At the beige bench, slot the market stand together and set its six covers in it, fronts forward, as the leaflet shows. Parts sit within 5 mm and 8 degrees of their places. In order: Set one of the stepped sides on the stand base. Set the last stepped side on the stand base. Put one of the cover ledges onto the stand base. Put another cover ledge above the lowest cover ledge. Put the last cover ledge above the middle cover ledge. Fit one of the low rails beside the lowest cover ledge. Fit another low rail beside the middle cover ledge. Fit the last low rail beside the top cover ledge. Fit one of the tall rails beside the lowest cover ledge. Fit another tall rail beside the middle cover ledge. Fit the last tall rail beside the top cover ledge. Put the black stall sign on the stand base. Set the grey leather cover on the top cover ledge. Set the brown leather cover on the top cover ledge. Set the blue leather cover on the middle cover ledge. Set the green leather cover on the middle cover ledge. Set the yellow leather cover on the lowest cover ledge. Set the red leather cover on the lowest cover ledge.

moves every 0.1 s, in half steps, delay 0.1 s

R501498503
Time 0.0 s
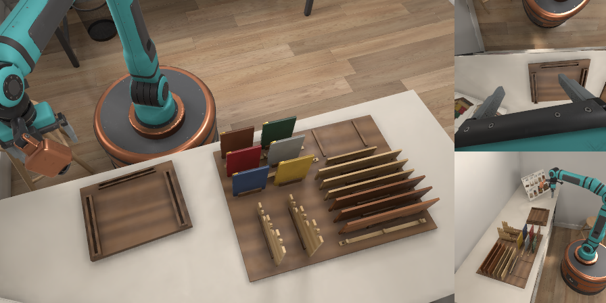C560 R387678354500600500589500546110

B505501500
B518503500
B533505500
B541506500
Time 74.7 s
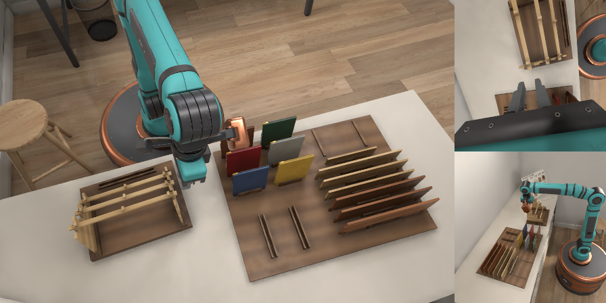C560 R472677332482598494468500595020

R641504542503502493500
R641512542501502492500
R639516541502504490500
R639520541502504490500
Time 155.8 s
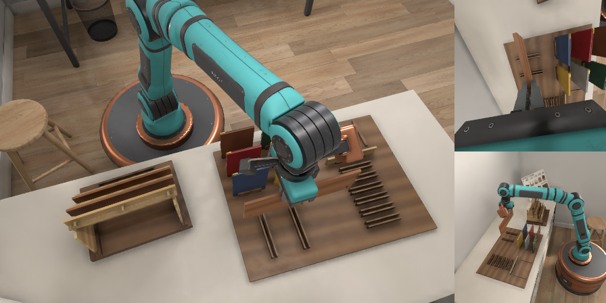C560 R522668317501600500472500596005

R351478496
R351478496500498500500
R351478496500498500500
R351480496
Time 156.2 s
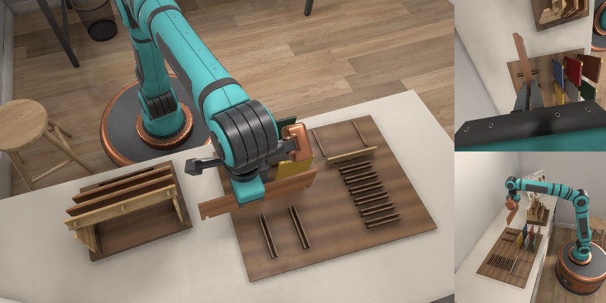C560 R496665316500600500471500596005

R351480496499498502500
R351480496499498502500
R351480496
R353482495499498502500
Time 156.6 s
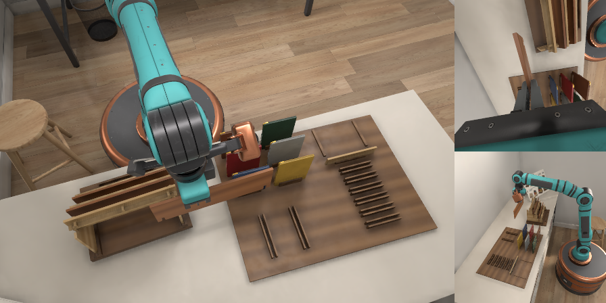C560 R475663315501600500469501595005

R353484495
R353490495499498502500
R351500496502498501500
R355516495
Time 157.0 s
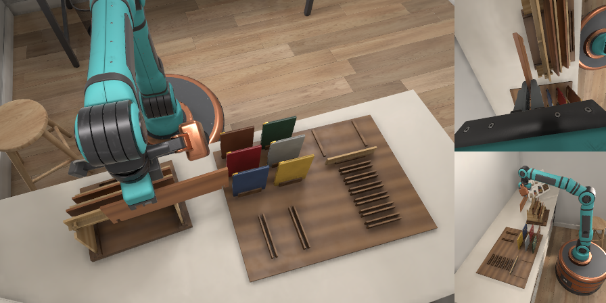C560 R452661314500600499468501595005

R364536495
R389552496499498502500
R425562500
R459556501
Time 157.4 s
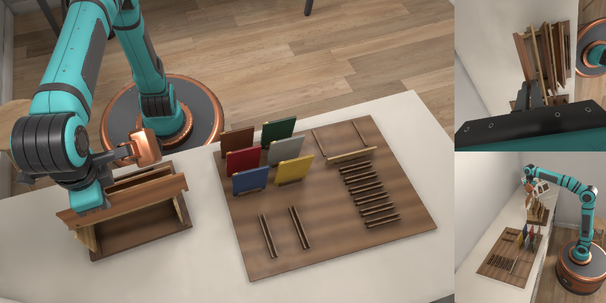C560 R430665313501600500468500595005

R484536502
hold
hold
hold
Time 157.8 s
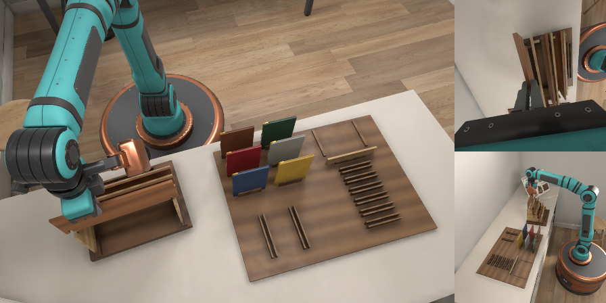C560 R425673313500600500467500594005

hold
hold
hold
R505498504
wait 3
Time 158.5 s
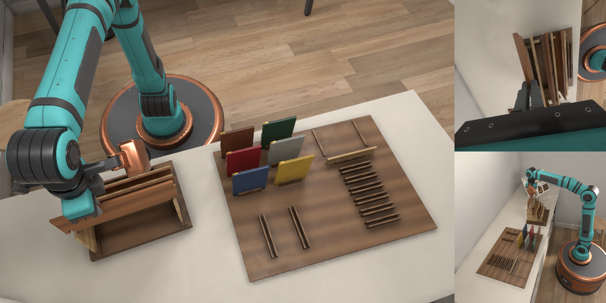C560 R425673313500600500467500594005

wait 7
R500502504500502500500
R501506507
R501508509
R501508509
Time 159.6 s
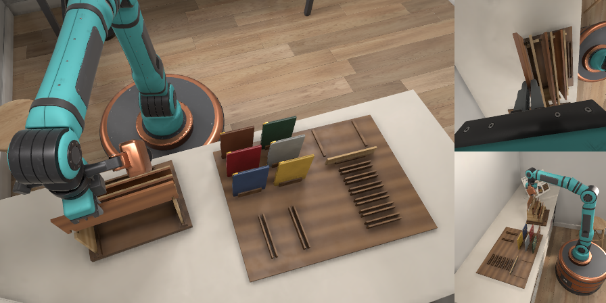C560 R425674313500600500468500595005

R500510506
R500510504
R500512504
R500512504
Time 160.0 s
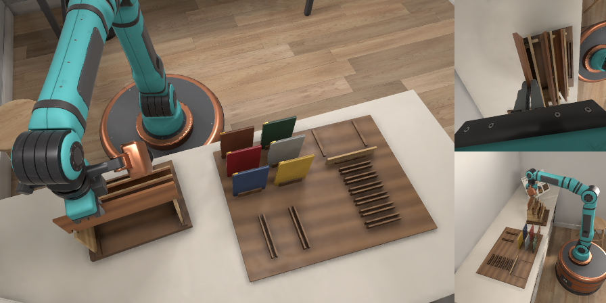C560 R425676314500600500468500595005

R500512504
R501512503
R501512503
R501512503
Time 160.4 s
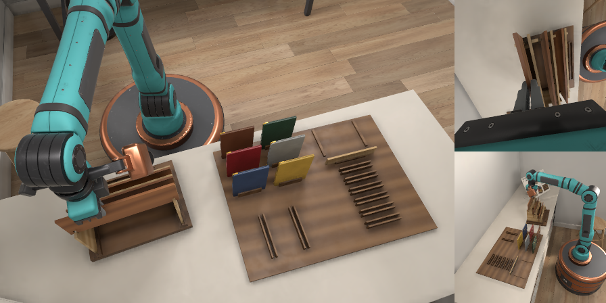C560 R425678314500600500468500595005

R501512503
R501512503
R499512502
R501514503
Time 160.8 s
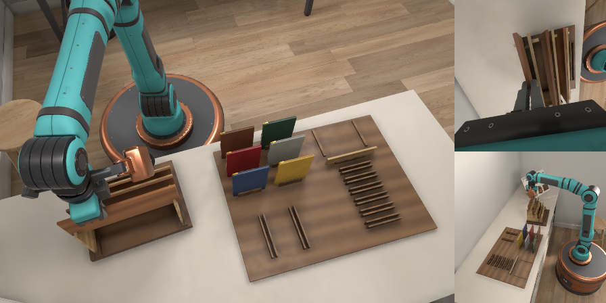C560 R425681314500600500468500595005

R501514503
R501512503
hold
hold
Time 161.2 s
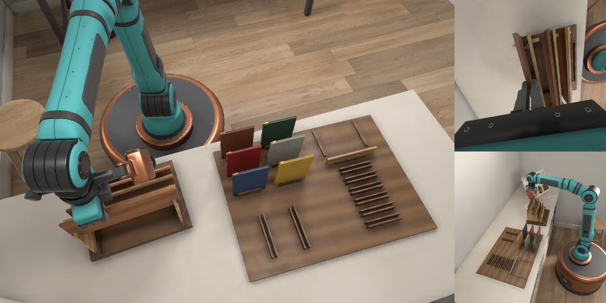C560 R425683314500600500468500595005

R501500503499502502521
hold
hold
R500498504500500500500
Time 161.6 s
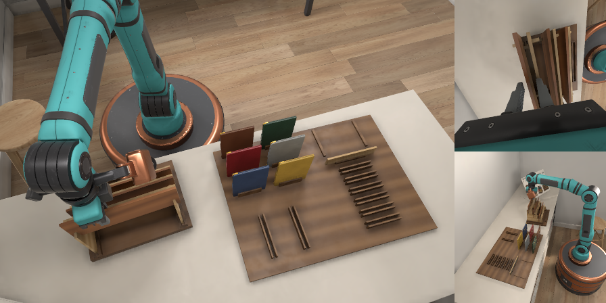C560 R425684314499600500468500595026

hold
R500482504
R501458503
R512432507
R532418513
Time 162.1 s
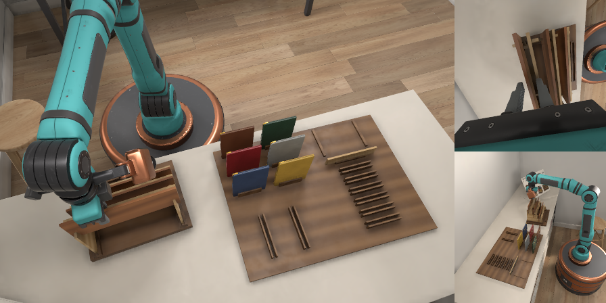C560 R425682314499600500468500595026

R565422526
R597440537
R621462547
R634482552
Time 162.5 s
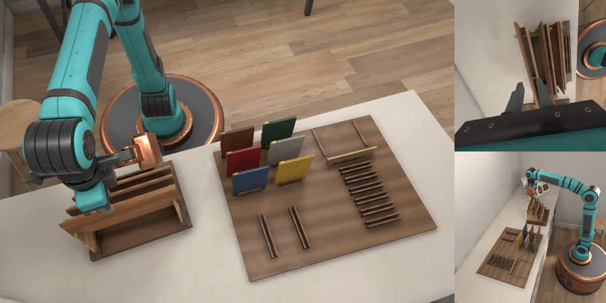C560 R433670317499600500468500595026

R638496554498502499500
R640506554
R640514554
R640518554501502498500
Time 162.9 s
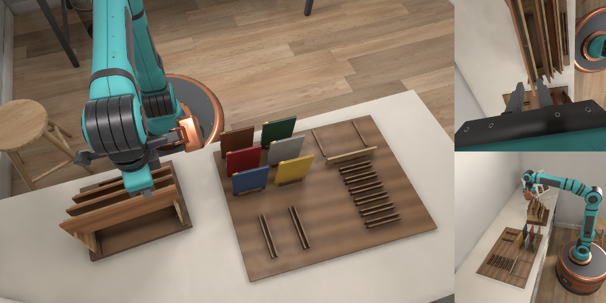C560 R457669325499600499469500595026

R640522554
R641524553501502498500
R641526553
R639528552501502498500
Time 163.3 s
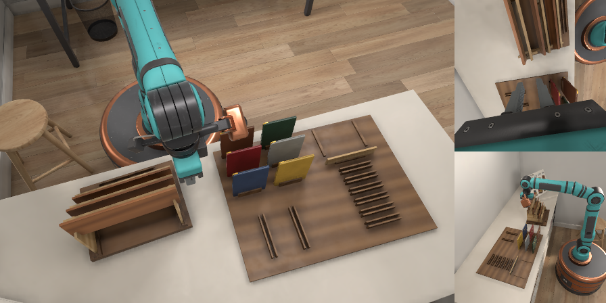C560 R476672333499600500470500595026

R639530552501502498500
R638530554
R638530554499502497500
R638530554499502497500
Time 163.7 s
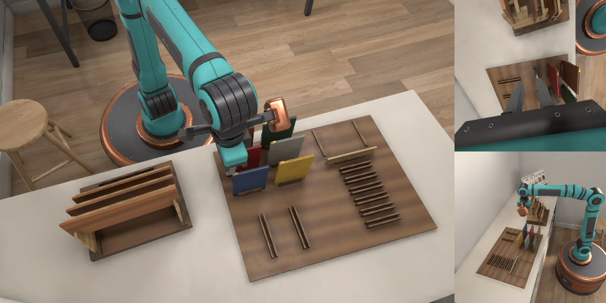C560 R498677340499600500471500596026

R637530551
R637530551501502498500
R637532551
R639532552501504498500
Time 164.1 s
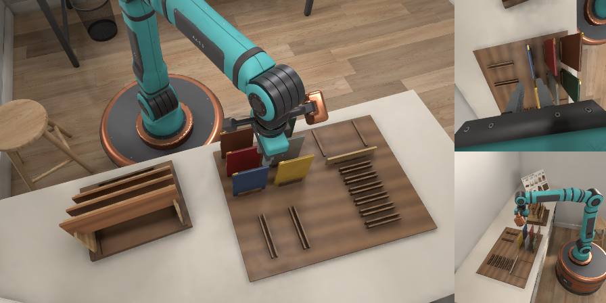C560 R519681349499600499472501596026

R637532551
R637536551
R634538552
R635542550501502498500
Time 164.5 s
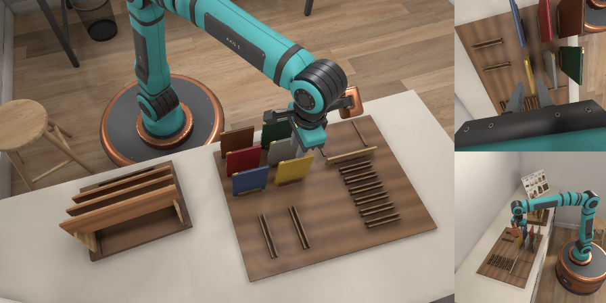C560 R541687356499600499474500596026

R633546550
R631552549
R627558549
R623566548501502498500
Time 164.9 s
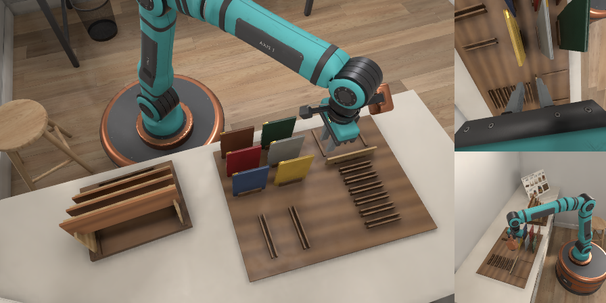C560 R562694364499600499474500597026

R614578544
R603590538
R580594530
R552590521
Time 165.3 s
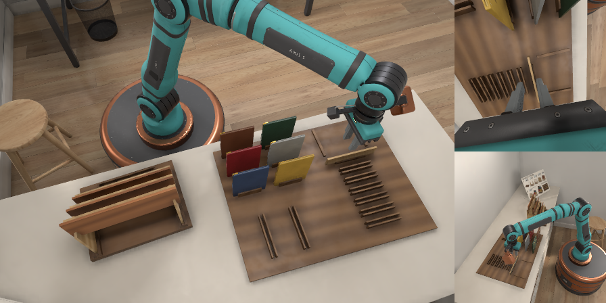C560 R583708372499600500475500597026

R528566511
R510538506
R503514503499500497500
R499502502
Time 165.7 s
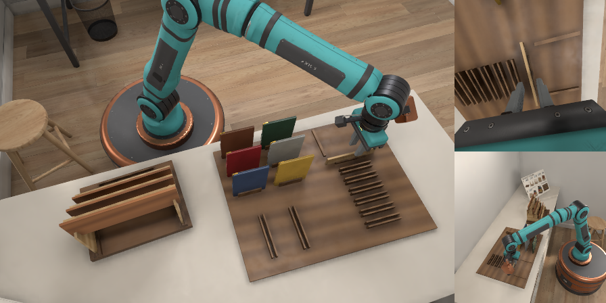C560 R589718374499600500475500597026

hold
hold
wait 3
R494496500
hold
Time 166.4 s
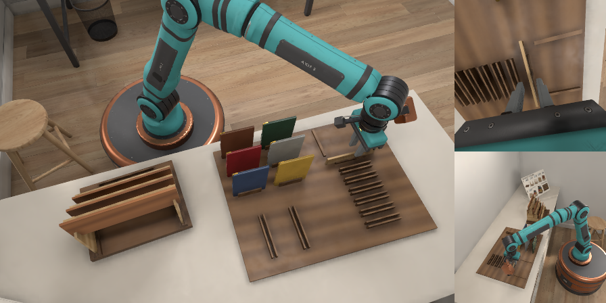C560 R589719374500600499475501597026

hold
hold
hold
R498520499
R498540499
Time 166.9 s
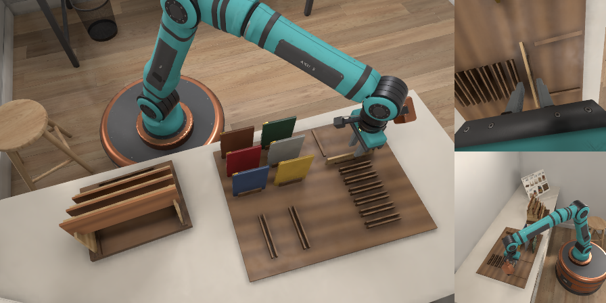C560 R588719374500600499475501597026

R498552499502500501500
R498546499
R497528501
R497514501
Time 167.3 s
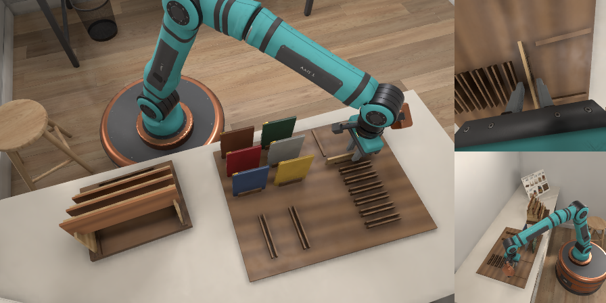C560 R588726374500600500475500597026

R497504501
hold
hold
hold
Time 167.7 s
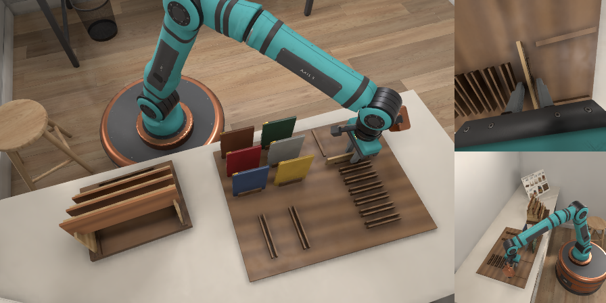C560 R588728374500600500475500597026

R497496501500500500474
hold
hold
hold
R497492501
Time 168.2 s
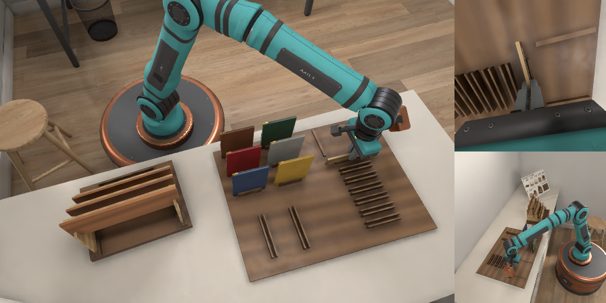C560 R588728374500600500475500597005

R497474501
R496448500
R489412500
R477386499
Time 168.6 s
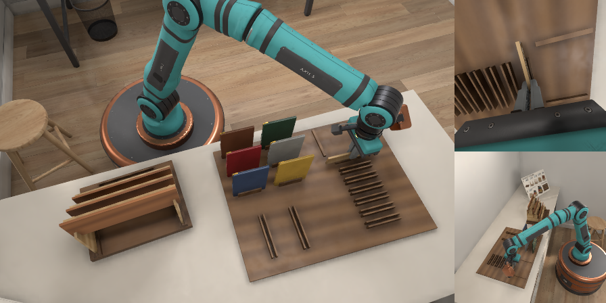C560 R588725374500600500475500597004

R458370498
R437372496
R416384494
R398398491
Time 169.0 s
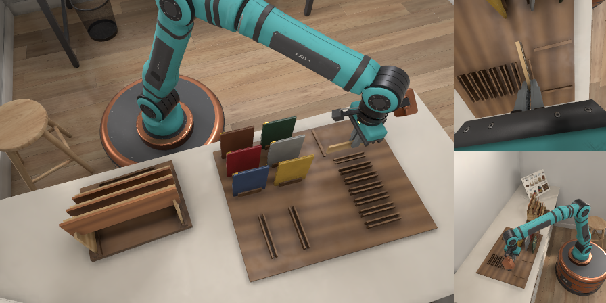C560 R583707373500600500475500597004

R383414491500498500500
R371430489
R362444489
R357458490
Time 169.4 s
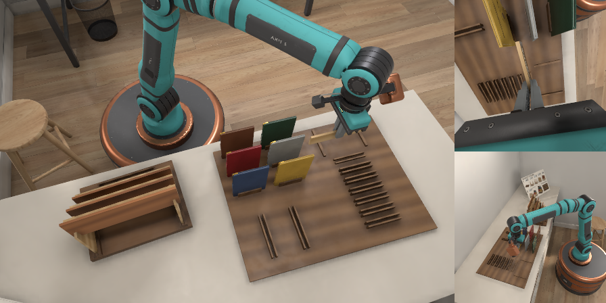C560 R566693372500600500475500597004

R356468489499498502500
R354476488
R352484487
R351490489500498500500
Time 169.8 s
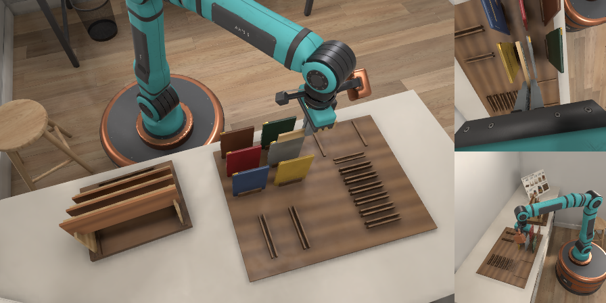C560 R544687370500600500474500596004

R351496489500496500500
R351498489
R352500487
R352502487499498502500
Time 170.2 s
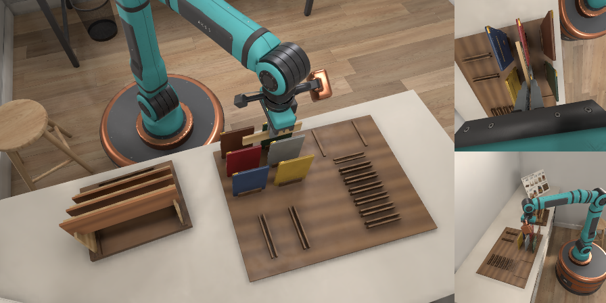C560 R521686368501600500472500596004

R352502487499498502500
R351502489
R351502489499498502500
R352502487499498502500
